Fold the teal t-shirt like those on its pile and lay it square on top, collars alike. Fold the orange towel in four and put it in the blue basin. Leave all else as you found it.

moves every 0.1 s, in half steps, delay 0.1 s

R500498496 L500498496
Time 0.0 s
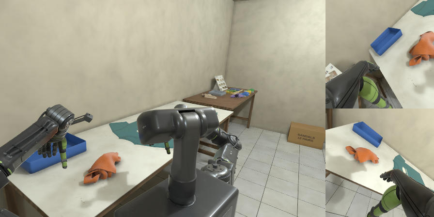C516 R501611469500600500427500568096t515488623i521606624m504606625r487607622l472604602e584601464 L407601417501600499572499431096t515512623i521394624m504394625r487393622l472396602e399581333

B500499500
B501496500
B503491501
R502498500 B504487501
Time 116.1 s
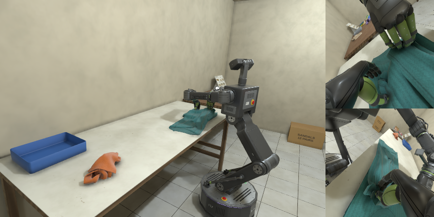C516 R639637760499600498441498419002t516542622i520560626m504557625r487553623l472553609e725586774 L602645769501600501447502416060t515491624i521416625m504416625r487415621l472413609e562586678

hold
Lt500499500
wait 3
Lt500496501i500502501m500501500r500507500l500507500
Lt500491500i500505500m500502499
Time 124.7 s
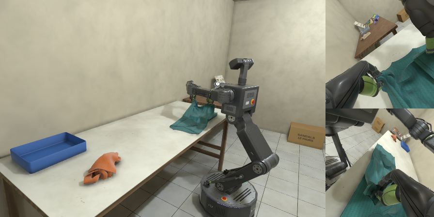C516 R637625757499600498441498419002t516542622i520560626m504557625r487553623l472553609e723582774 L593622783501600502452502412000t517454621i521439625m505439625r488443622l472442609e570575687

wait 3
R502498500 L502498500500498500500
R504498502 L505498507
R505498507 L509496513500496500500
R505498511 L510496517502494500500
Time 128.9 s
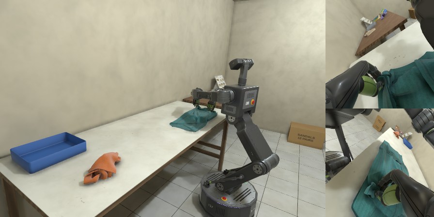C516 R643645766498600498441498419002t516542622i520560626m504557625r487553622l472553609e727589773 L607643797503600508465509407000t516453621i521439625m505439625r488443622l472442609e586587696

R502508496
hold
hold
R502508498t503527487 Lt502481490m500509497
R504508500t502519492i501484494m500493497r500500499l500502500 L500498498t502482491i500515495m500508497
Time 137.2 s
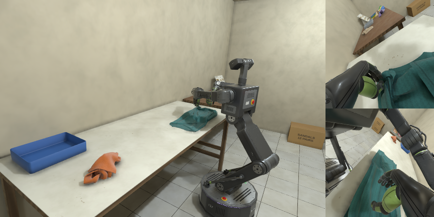C516 R635621748499600499441498419054t515512624i521582625m504582625r487582622l472584610e721581775 L607642796501600503465503406001t517455619i520439623m504437623r487436622l472434610e588585698

Lt499505502i500500501r500503500
Lt499503502i500501500m500501501r500503500l500503500
L500498496t499503502l500503500
Lt500497500i500503500m500502500r500502500
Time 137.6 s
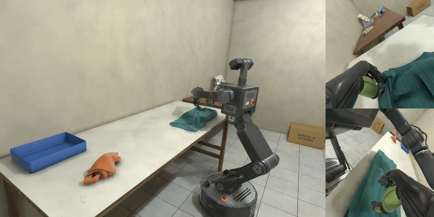C516 R635621748499600499441498419054t515512624i521582625m504582625r487582622l472584610e721581775 L607641796501600503465503406004t516459621i521440624m504439624r487440622l472438610e588585698

Lt501494498i500504499m500503499
Lt501491497i500505499m500504499r500502500l500502500
Lt501489496i500507498m500504499r500502500
L500498496t502487494i500509497m500504499
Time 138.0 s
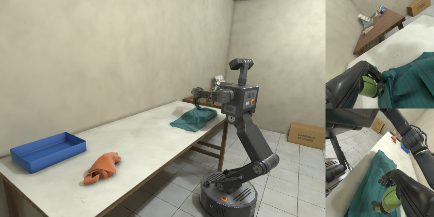C516 R635621748499600499441498419054t515512624i521582625m504582625r487582622l472584610e721581775 L607641796501600503465503406000t516457621i521442624m504442624r487442622l472440610e588585698

Lt502480490i499513495m500506498r500502500l500501500
Lt503479489i499514494l500502500
L501498494t503479489i499515494m501505498
Lt503479489i499516494r500501500
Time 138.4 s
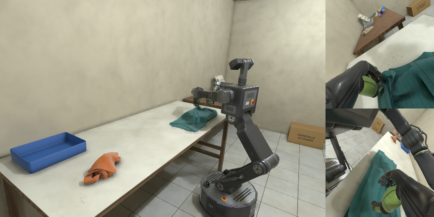C516 R635621748499600499441498419054t515512624i521582625m504582625r487582622l472584610e721581775 L607642796501600503465503406000t516455621i521441624m504446623r487444622l472442610e588585698

Lt503479489i499517494m501503499r500501500
Lr500502500l500501500
Lt503480490i499519493m500503500l500502500
Lr500502500
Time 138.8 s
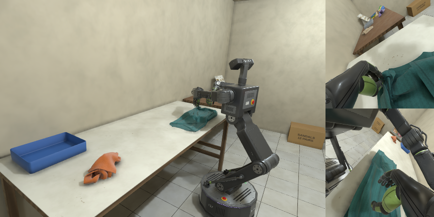C516 R635621748499600499441498419054t515512624i521582625m504582625r487582622l472584610e721581775 L608642796501600503465503406000t516451620i522439626m505449622r487446622l472444610e587585698

Li497520492
Lt503481490m500503499r500502500l501501500
Li497521492
Ll500501500
Lm500504498
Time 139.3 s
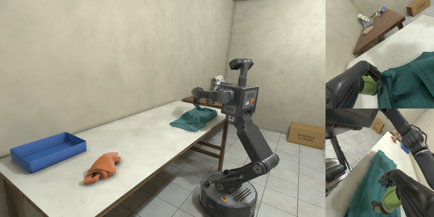C516 R635621748499600499441498419054t515512624i521582625m504582625r487582622l472584610e721581775 L607642796501600503465503406000t515450620i522439626m504449623r487449622l473446610e587585698

Lt504481489i497522491l500501500
L500494498t504480489r500501500
L498490498502498498500
L498484500504496498500
L494478499504496498500t506480489i502523491
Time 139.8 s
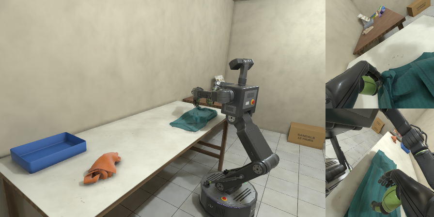C516 R635621748499600499441498419054t515512624i521582625m504582625r487582622l472584610e721581775 L608641796502600504465504406000t513450620i518439626m503449623r487449622l473447610e587585697

L494474501504496498500m501504498
L494470503506494499500l500501500
L494470503506494499500
L492470503506494499500
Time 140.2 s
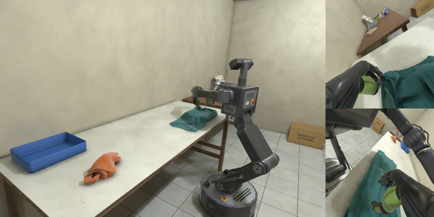C516 R635621748499600499441498419054t515512624i521582625m504582625r487582622l472584610e721581775 L606636797502600507469508405000t516449620i525441626m504450623r487450622l473447610e585582697

L492470503506494499500
L492470503506494499500i494520492
L492470503506494499500
L491470505506494499500
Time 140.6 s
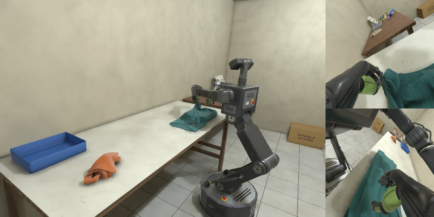C516 R635621748499600499441498419054t515512624i521582625m504582625r487582622l472584610e721581775 L604630799503599512473512404000t515448620i525441626m504450623r487450622l472448610e583580696

L489470505506494499500m501504498
L489472505506494499500
L489472505506492499500
L489472507506492499500
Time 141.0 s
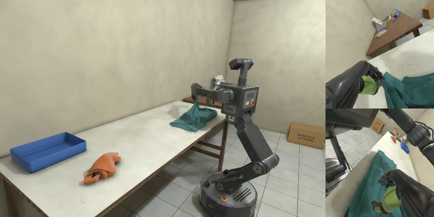C516 R635621748499600499441498419054t515512624i521582625m504582625r487582622l472584610e721581775 L602624801503599516478516404000t514449620i523441626m504449623r487450622l472448610e582577695

Re502500500 L489472507506494499500e502484500
L489472507506494499500
L487474507506492499500
L489478505506494499500
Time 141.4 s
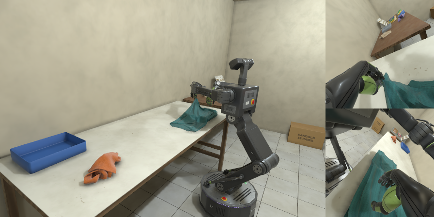C516 R635621748499600499441498419054t515512624i521582625m504582625r487582622l472584610e721581775 L600619803503598520483521404000t514449620i523441626m504449623r487450622l472448610e582574695

L492482503504496498500
L494486501504496500500
L498490500502498500500
hold
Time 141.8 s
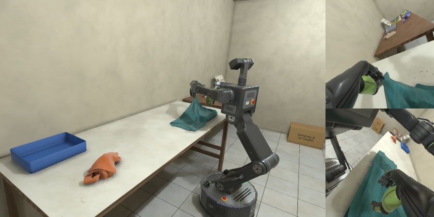C516 R635621748499600499441498419054t515512624i521582625m504582625r487582622l472584610e721581775 L598615805503597524487524404000t514449620i523441626m504449623r487450622l472448610e582573695

hold
hold
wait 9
L496502498
L492506501502498500500
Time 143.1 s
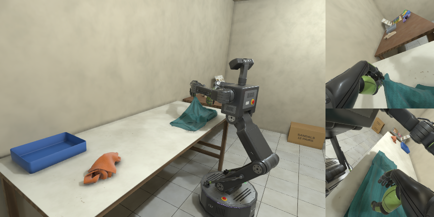C516 R635621748499600499441498419054t515512624i521582625m504582625r487582622l472584610e721581775 L598615805503597524487524404000t514449620i523441626m504449623r487450622l472448610e582573695

L487512505
L485516506504498500500
L485520508506498499500
L485524506504498498500
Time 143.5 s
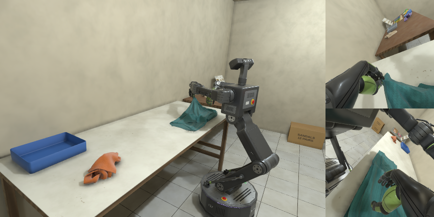C516 R635621748499600499441498419054t515512624i521582625m504582625r487582622l472584610e721581775 L595618807503597525489525404000t514449620i523441626m504449623r487450622l472448610e583575696

L488526503504498500500
L492526501504496500500
L496528498
L503530494
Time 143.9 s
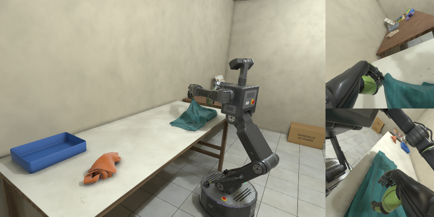C516 R635621748499600499441498419054t515512624i521582625m504582625r487582622l472584610e721581775 L592624809503596528491528405000t514449620i523441626m504449623r487450622l472448610e584580696

L507530493
L507528491498500500500
L511524489496502500500
L515516488496504502500
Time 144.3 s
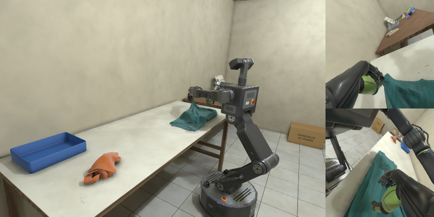C516 R635621748499600499441498419054t515512624i521582625m504582625r487582622l472584610e721581775 L593631808503596528491528404000t514449620i523441626m504449623r487450622l472448610e585583696

L522508484494506501500
L524506481492506501500
L528504479492506501500
L531504477492506501500
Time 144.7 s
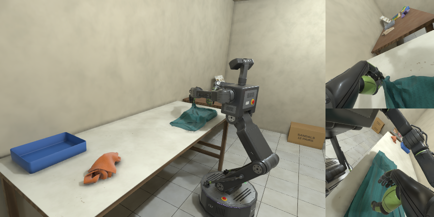C516 R635621748499600499441498419054t515512624i521582625m504582625r487582622l472584610e721581775 L598634806503597523487523404000t514449620i523441626m504449623r487450622l472448610e584584696

L531504477494506501500
L530506479494506501500
L528510481494506501500
L526510481494508499500
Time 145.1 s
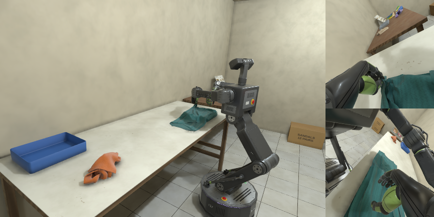C516 R635621748499600499441498419054t515512624i521582625m504582625r487582622l472584610e721581775 L604636801503598518483518403000t514449620i523441626m504449623r487450622l472448610e583583695

L524512481492508499500
L524514483494506501500
L526514483494506501500
L524514483494506501500
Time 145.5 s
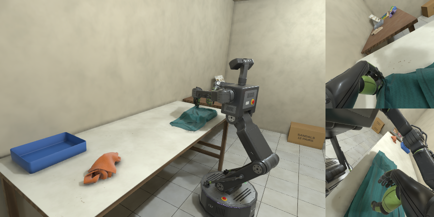C516 R635621748499600499441498419054t515512624i521582625m504582625r487582622l472584610e721581775 L610639798503599513477513403000t514449620i523441626m504449623r487450622l472448610e583584695

L522514484494506501500
L518514486496506502500
L511510487496504502500e506518501
L507506491
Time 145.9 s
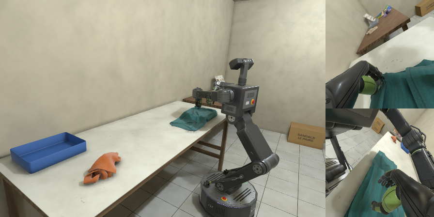C516 R635621748499600499441498419054t515512624i521582625m504582625r487582622l472584610e721581775 L614643795502600508473508404000t514449620i523441626m504449623r488450622l472448610e584585696

L505502494
hold
L500498496
hold
hold
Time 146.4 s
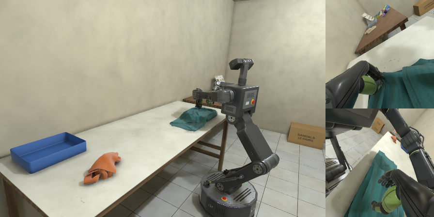C516 R635621748499600499441498419054t515512624i521582625m504582625r487582622l472584610e721581775 L616644794502600507472507404000t514449620i523441626m504449623r488450622l472448610e585587696

hold
L502498496t503489494i497516493m500501499r500498500l500498500
L504498496498502500500t502504501i497507497m500496501r500494500l500495500
L504496496t501517504i498499499m500490502r500493500l500490500
L502496496t501521505i498497499m500490502r500493499l500493500
L502496496t501523505i498498499m500487503r500492500l500492500
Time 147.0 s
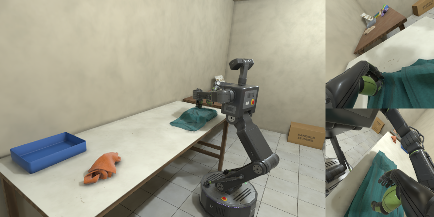C516 R635621748499600499441498419054t515512624i521582625m504582625r487582622l472584610e721581775 L616644794502600506471506404000t515455621i522439626m504446623r488444622l472441610e585587696

L502498496498498500500t501519503i499496499m500487503r500492500l500493500
L502498498t501516501i499495499m500485502r500492501l500493500
L504496498t501512500m500486502l500495500
L504496496500502502500t500507499i499496499m500486501r500494500l500495500
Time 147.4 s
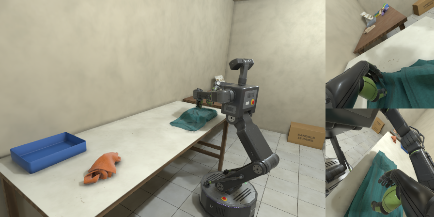C516 R635621748499600499441498419054t515512624i521582625m504582625r487582622l472584610e721581775 L617644794502600505472505404031t515479625i521431625m504434624r488435622l472433610e586587696

L504498496t500497499m500489501r500496500
L504498496498500500500t499496500i500496500m500490501r500495500l500495500
Lm500494500
L502496496m500497500
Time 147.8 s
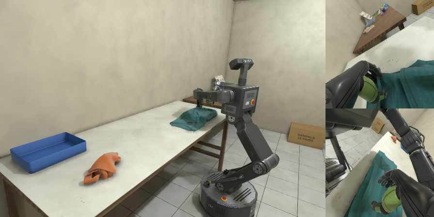C516 R635621748499600499441498419054t515512624i521582625m504582625r487582622l472584610e721581775 L618644794501600504472504404040t515479624i520427625m504422626r487429622l472427610e587587697

Lm501500500
Lm500502501
Li500501501m500503501
Lm500504501
Li500502501m500504500
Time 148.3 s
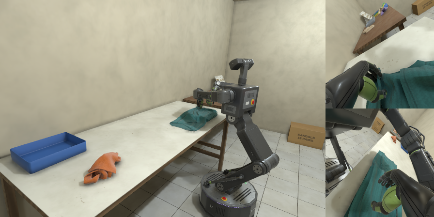C516 R635621748499600499441498419054t515512624i521582625m504582625r487582622l472584610e721581775 L618644794501600504472504404039t515479625i520426625m504423626r487428622l472426610e587587697

Lm500504500
Lm500504499
Lr500499500l500499500
R498498496 L498490496
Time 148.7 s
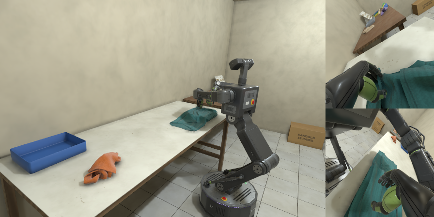C516 R635621748499600499441498419054t515512624i521582625m504582625r487582622l472584610e721581775 L618644794501600504472504404036t515479625i520428626m504428626r487428622l472426610e587587697

R499498494 L498478496500502500500t500501499i501498499m500500499r500498500l500498500
R497498490 L496464496500504500500t500501500m500498500
R495498487e494494501 L493454493500504500500
R494498485 L487450491500504500500t500502500i500498500m500497500r500498500l500498500
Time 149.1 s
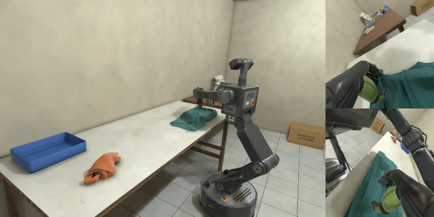C516 R635621747499600499441498419054t515512624i521582625m504582625r487582622l472584610e721581775 L617639794501600503470504405037t515480624i521427625m504428625r487426622l472424610e586585697

R494498483 L483452486500506500500t500502500i500498500m500497500
R494498481 L478458479500506500500t500502500i500498500r500498500l500498500
R492498479 L475462473500506500500t500502500i500498500m500498500r500498500l500498500
R492498479 L467466466500506500500t500502500i500498500m500498500
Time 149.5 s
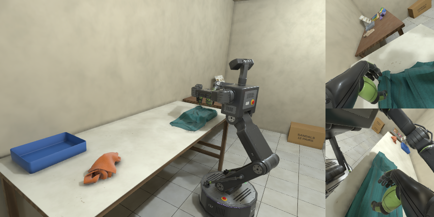C516 R633621744499600499441498419054t515512624i521582625m504582625r487582622l472584610e719581775 L613629791501600503466504406042t515481624i521425625m504425625r487424622l472422610e581581695

R492498479 L460468459498506500500t500502500m500498500r500498500l500498500
R492498479 L455470453498506502500t500502500i500498500m500498500l500498500e454482465
R492498479 L452476446500506502500t500502500i500498500m500498500r500498500l500498500e450484460
R492498481 L450482446500506500500
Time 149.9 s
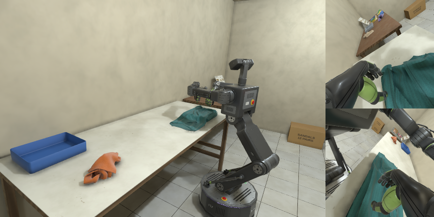C516 R631621740499600499441498419054t515512624i521582625m504582625r487582622l472584610e716581776 L602623781500600503461503408047t514484624i521422625m504422625r487422622l472420610e568577685

R492496483 L451486448t501502500m500499500r500498500l500499500
R494498485 L461494455498504500500
R497498488 L471496467
L484498480
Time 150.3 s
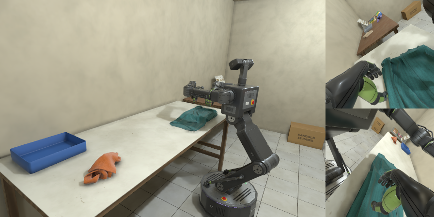C516 R630621737499600499441498419054t515512624i521582625m504582625r487582622l472584610e715581776 L594621772501600502459502409049t515485624i521422625m504421625r487420622l472419610e561577678

R500498496 L495498491
hold
hold
R493498487 L491498487
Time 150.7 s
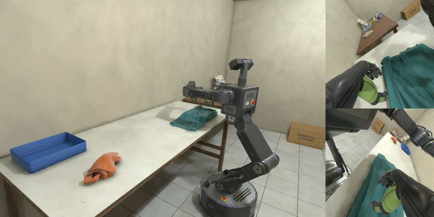C516 R630621737499600499441498419054t515512624i521582625m504582625r487582622l472584610e714581776 L593621771501600502459502409049t515486624i521422625m504421625r487420622l472419610e560577676

R485498474 L483498472500502500500i500499500l500499499
R474498459 L471498457
R468498446e451492503 L462500445m500499500e469502448
R461500437e440490499 L453500434500502498500e463502438
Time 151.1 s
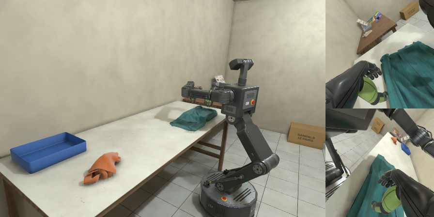C516 R625621729499600499441498419054t515512624i521582625m504582625r487582622l472584610e707580776 L587621763501600502458502409050t515486624i521421625m504421625r487420622l472418609e554578668

R457502431 L450500428502504498500t500501500i500499500r500499500e463508430
R456502429 L450502426e466508424
R455502431 L452502426500502500500l501499500
R457504433502500500500 L451502430500504500500
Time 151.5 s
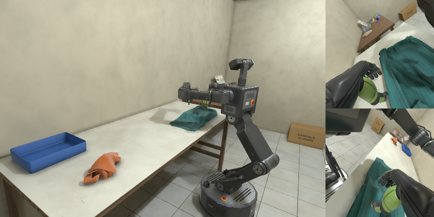C516 R615622714499600499441498419054t515512624i521582625m504582625r487582622l472584610e692579775 L576622747501600503456504410051t515486624i522420625m504420625r487419622l472418609e547579651

R459504433 L453504432t500501500m500499500
R461506435 L453508432500502500500
R461506437e432496474 L455508433500502500500i499499500r500499500
R463508438500500500500e435492473 L457506435500504500500
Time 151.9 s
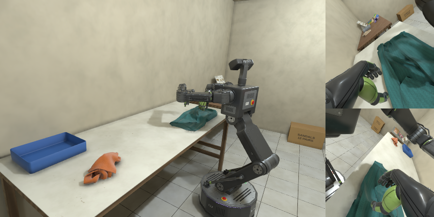C516 R607623702499600500441499419054t515512624i521582625m504582625r487582622l472584610e679579772 L566624735502600504455504411052t515487624i521420625m504419625r487419622l473417609e544581640

R463510438 L457506437t500501500l500499500
R464512440 L459512437500502498500
R462506442 L460508439500502500500i500499500m500499500
R464510442 L462512440500504500500e504500444
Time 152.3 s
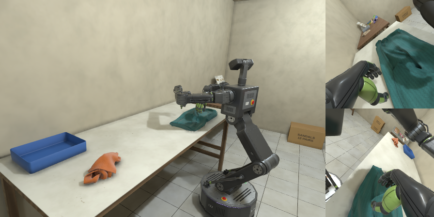C516 R598626688500600500441500419054t515512624i521582625m504582625r487582622l472584610e665578765 L556626721502600505453505412053t515488624i521419625m504419625r487418622l473416609e543583625

R464512442 L462510442e506498448
R464514442502500500500 L460512441500502500500e508502449
R466518444 L462518442500504500500e509506453
R466524446 L464526444500504500500e508504461
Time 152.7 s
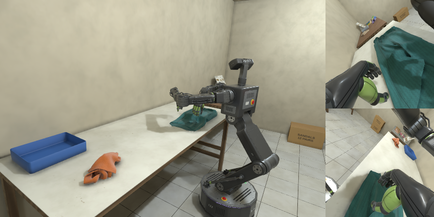C516 R590629675501600501441501419054t515512624i521582625m504582625r487582622l472584610e652578755 L547629708503600505451506413054t515488624i521418625m504418625r487418622l473416609e544583613

R468536446 L466536446500504500500
R467548448502500500500e462550445 L466546446500504500500
R469552450e466556444 L467552448500504500500
R473552455e476562447 L471552455
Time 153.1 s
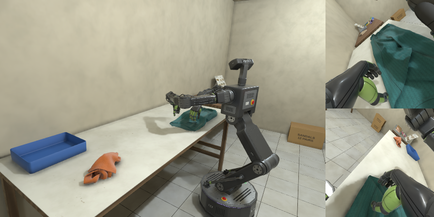C516 R582638664501600501441502419054t515512624i521582625m504582625r487582622l472584610e643585744 L539638695503600506448506415054t515488624i521418625m504418625r487418622l473416609e546584604

R478548461e481558450 L476546461500502500500
R485536472e490548461 L483534472
R490524481502500500500e496540467 L490524481500502500500
R495510491e498526480 L497510492
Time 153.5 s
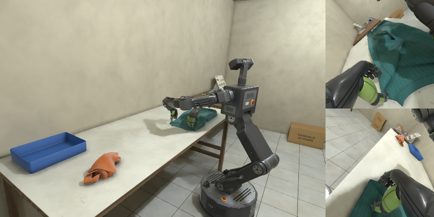C516 R577648656501600502441502419054t515512624i521582625m504582625r487582622l472584610e639596734 L534648688504600506447507415054t515488624i521418625m504418625r487418622l473416609e548586600

R500502498e499508492
hold
hold
hold
R504498500
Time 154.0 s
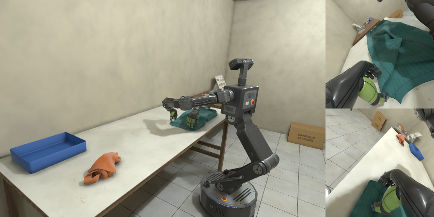C516 R576649655501600502441502419054t515512624i521582625m504582625r487582622l472584610e639600732 L533649687504600506447507416054t515488624i521418625m504418625r487418622l473416609e548587600

R506498501 L506498503
hold
hold
hold
R504500500 L504500500
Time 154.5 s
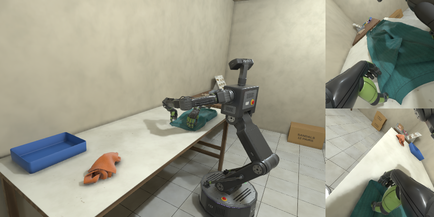C516 R576649655501600502441502419054t515512624i521582625m504582625r487582622l472584610e639600732 L534649688504600506447507416054t515488624i521418625m504418625r487418622l473416609e548587600

R504504500 L504504500
R504510500 L506508503
R506514501 L508512505
R506518501 L510516505
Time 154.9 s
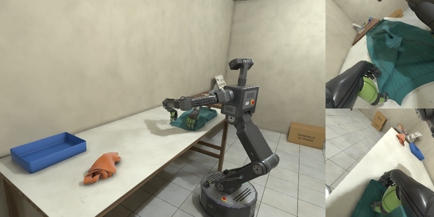C516 R577651656501600502441502419054t515512624i521582625m504582625r487582622l472584610e639600732 L534651688504600506447507416054t515488624i521418625m504418625r487418622l473416609e548587601

R506518501e507524495 L510518505
R506518501e509530493 L507516507
R506514501e509526495 L508514505
R506510501 L508510503
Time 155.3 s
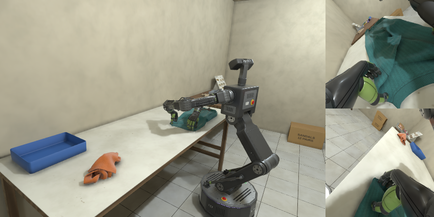C516 R577655656501600502441502419054t515512624i521582625m504582625r487582622l472584610e641605732 L535655689504600506447507416054t515488624i521418625m504418625r487418622l473416609e548589602

R506508503 L506506503
R506508503 L504502502
Rt500499501
Ri500500501
Rt501499501
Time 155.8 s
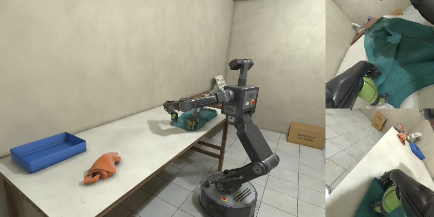C516 R578655656500600502441502419054t514513624i521582625m504582625r487582622l472584610e641607732 L536656690503600506447507416056t515489624i521418625m504418625r487418622l473416609e548590603

Rt501498501 Lt500498500
Li501500501
Rt501498500 L502504500
R504510502 L502506500
Rt501497500 Lt500497500
Ri501500500
Rt502497500
Rm501500501
Rt501499500r500495500l500495500 Lt500498500r500503500l500503500
Rt501508500i500496500m500498500r500494500l500494500 Lt500491500i500504500m500502500r500506500l500506500
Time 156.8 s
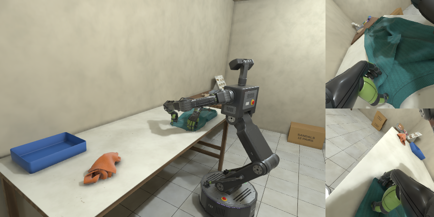C516 R577655656500600502441501420054t515512624i521581626m504581625r487581622l472583610e641607731 L536656690503600505447506416055t515489624i521419626m504418625r487419622l473416609e547590603

Rt501516498i500492499m500496499 Lt501483499i499508499m500504500
R504510502500500498500t501520497i500489499m500495499 Lt501478497i499511498m500506499
Rm500495499r500497500l500497500 Lt501484497i500510498m500506499r500504500l500504500
R504508500t501508499m500495500r500495500l500495500 Lt501494499i500507499m500506499r500506500l500506500
